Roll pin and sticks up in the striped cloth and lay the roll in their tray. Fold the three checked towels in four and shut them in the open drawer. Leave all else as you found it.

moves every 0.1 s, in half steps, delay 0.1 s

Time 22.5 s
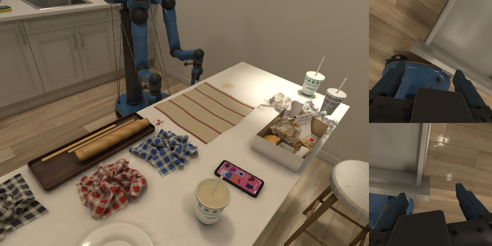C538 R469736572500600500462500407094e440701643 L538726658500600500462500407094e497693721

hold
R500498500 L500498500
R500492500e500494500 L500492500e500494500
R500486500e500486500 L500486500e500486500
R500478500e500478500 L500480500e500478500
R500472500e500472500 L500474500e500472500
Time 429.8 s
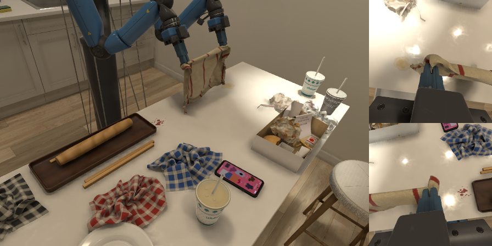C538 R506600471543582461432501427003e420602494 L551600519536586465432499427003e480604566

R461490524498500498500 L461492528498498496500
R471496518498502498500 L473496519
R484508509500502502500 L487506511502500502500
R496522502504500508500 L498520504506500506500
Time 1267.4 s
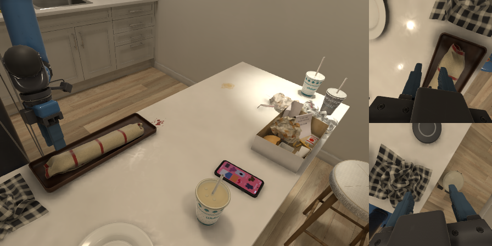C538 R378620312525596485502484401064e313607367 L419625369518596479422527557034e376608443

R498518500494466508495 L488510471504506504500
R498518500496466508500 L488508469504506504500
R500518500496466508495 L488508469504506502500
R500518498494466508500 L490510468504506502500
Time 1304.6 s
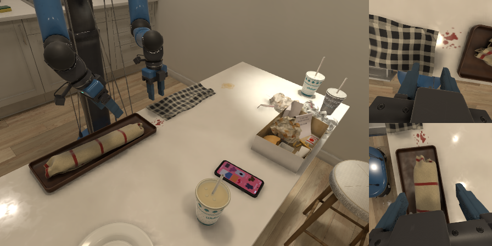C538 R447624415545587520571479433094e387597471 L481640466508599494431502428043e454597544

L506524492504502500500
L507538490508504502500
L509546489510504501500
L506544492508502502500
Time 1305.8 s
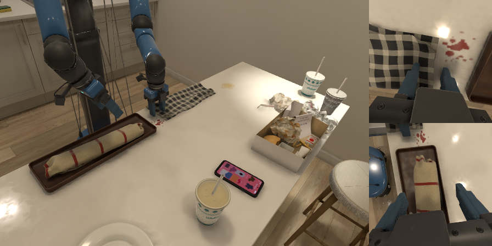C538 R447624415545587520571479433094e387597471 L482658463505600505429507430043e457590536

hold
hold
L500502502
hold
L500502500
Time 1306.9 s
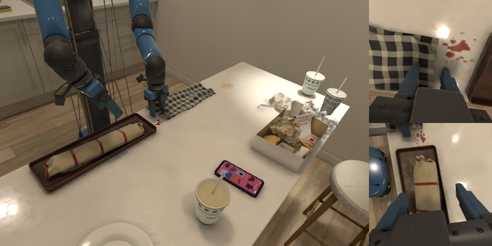C538 R447624415545587520571479433094e387597471 L482659463505600505429507430043e457590536

hold
hold
L500502502500500500494
L502502504
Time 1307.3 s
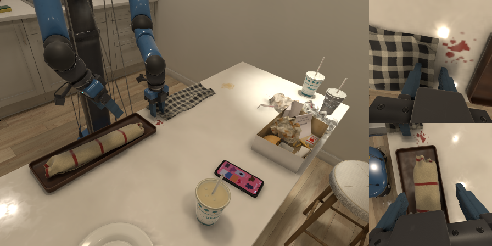C538 R447624415545587520571479433094e387597471 L482659463505600505429507430030e457590536

L504500506500500500494
L504500506
L504502506500500500492
L504502506
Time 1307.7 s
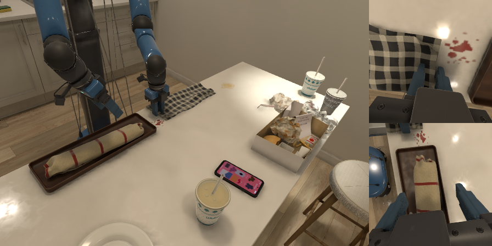C538 R447624415545587520571479433094e387597471 L483659464505600505429507430017e457591537

L502502506500500500494
L502504506
L504504506500500500496
L504504506
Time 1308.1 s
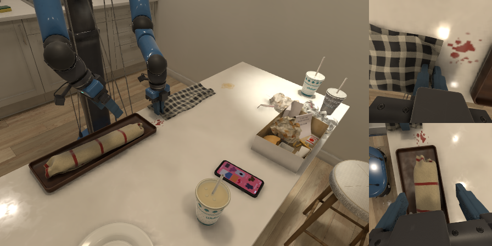C538 R447624415545587520571479433094e387597471 L484659465505600504429507430008e457592538

L504506508500500502497
R502500500 L506504508
L504508508502500500500
L504508508
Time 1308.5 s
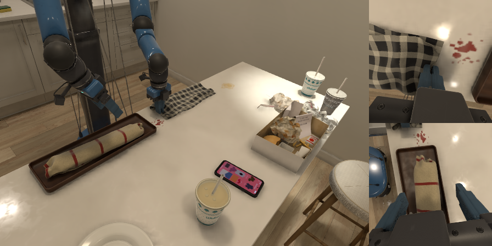C538 R447624415545587520571479433094e387597471 L485658466505600504429506430004e457592539

L502506508502500500497
hold
L500504504
hold
hold
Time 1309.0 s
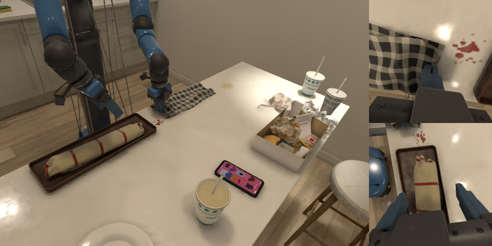C538 R447624415545587520571479433094e387597471 L485658467505600505429507430002e458593539

L502492502498500500500
L504482504496500498500
L506470506494500498500
L509460510492500498500
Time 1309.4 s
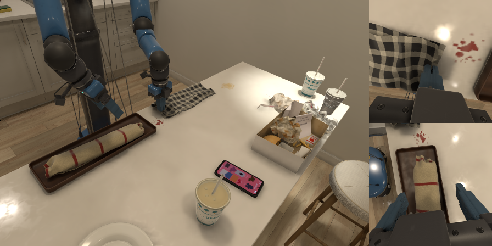C538 R447624415545587520571479433094e387597471 L486655467506600502429506430002e457595542

L513456511490500497500
L513460515492500496500
L515462515492500498500
L519464517492500498500
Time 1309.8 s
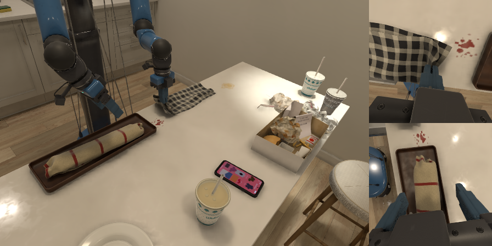C538 R447624415545587520571479433094e387597471 L489646470508600496429502430002e457598546

L521464521492500498500
L521466523492500498500
L517474521494500498500
L513482515496500498500
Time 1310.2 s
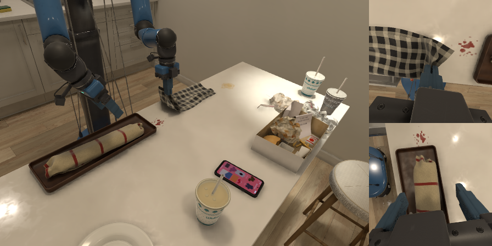C538 R447624415545587520571479433094e387597471 L494638475509599489429498430002e458601552

L507490510
L502498504
hold
hold
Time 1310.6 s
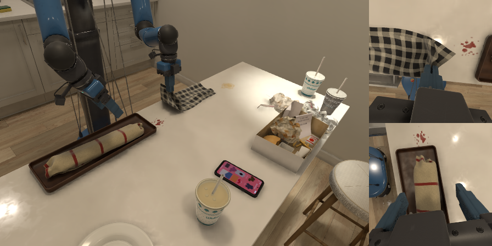C538 R447624415545587520571479433094e387597471 L495637476509599488429498430002e458601553

hold
hold
hold
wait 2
L494506494
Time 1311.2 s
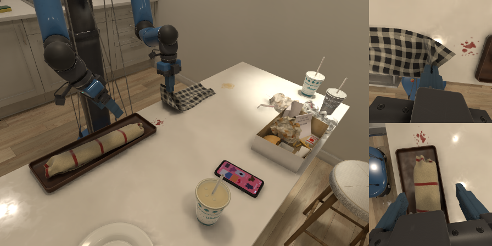C538 R447624415545587520571479433094e387597471 L495637476509599488429498430002e458601553

L487514487504500500500
L483520481506500500500
L479526477508500502500
L479528477510500501500
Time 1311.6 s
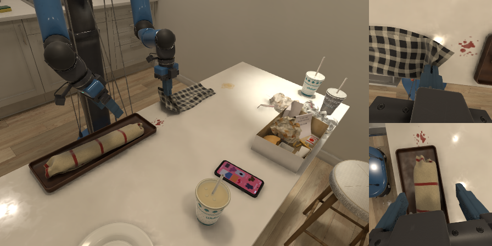C538 R447624415545587520571479433094e387597471 L491642472509599492429501430002e457599549

L481526479510500501500
L481524481508500502500
L483524485506500500500
L485524487504500500500
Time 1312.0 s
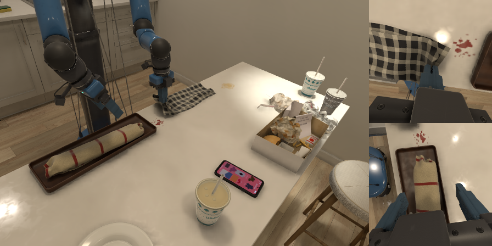C538 R447624415545587520571479433094e387597471 L487648468508600499429506430002e457596544

L487522487502500502500
L487520487504500502500
L487520489
L489518489504500500500
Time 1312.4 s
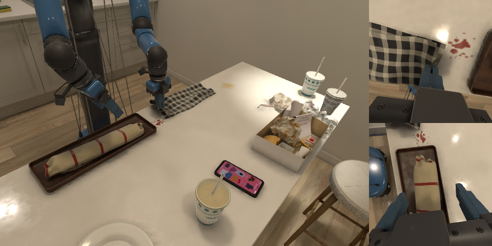C538 R447624415545587520571479433094e387597471 L485652465508600502429507430002e456594541

L492518492
L494514494502500500500
L496510496
hold
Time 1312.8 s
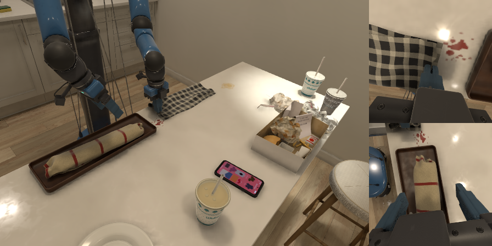C538 R447624415545587520571479433094e387597471 L483656463508600504429509430002e456591537

hold
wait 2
L500500500502500500500
L500500500502500500518
L498500498
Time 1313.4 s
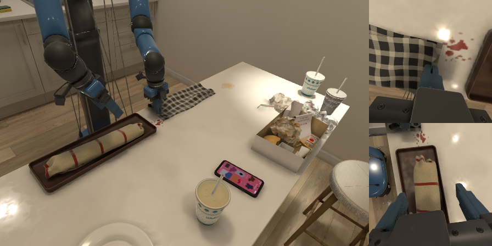C538 R447624415545587520571479433094e387597471 L483656463508600505429509430002e456591537

L498500498500500500540
L498498500500500500540
L500498500500500500535
L500500500
